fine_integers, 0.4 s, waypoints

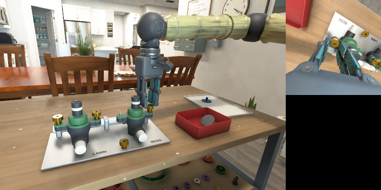R 641 118 918, 0 0 -100, 3 100 0, 32. Camera 221 424 1105, 79 -53 -31, -55 -83 4
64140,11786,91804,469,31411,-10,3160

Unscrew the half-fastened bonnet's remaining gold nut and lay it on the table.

63606,10703,91935,12673,28736,-11,3073
